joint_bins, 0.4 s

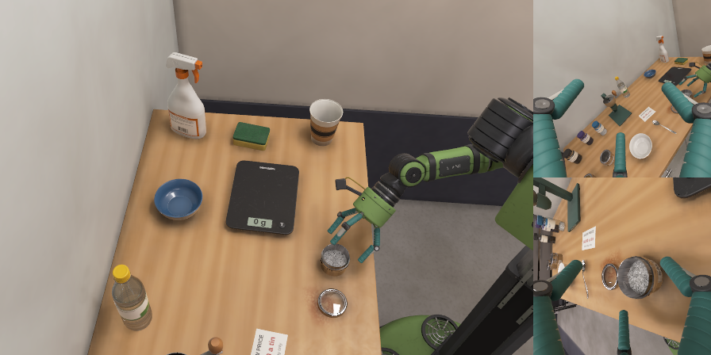R joints -52 -5 38 136 -122 44 -11, 265 -356 74, 80 -2 -60, -33 -86 -40, 102. L joints 43 24 -4 116 -80 78 -21, 453 53 475, 16 -98 -10, -99 -16 2, 102. Torso joints 887. Camera 838 -26 1120, -43 -44 -79, -75 67 4

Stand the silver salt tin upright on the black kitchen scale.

143 129 122 115 118 127 128 255 128 128 128 129 128 128 128 255 128
